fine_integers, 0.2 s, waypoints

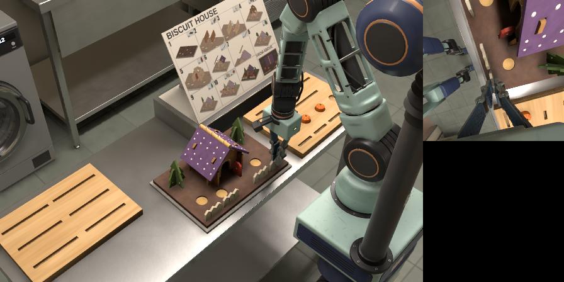R 344 -85 59, 1 -2 -100, 100 -3 1, 7. Base. Camera -288 825 1196, 50 -51 -70, -71 -71 0
34417,-8478,5916,22436,21732,-92,689,0,0,0

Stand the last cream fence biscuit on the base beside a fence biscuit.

34416,-8482,5830,22426,21783,-30,1700,-8,-30,0
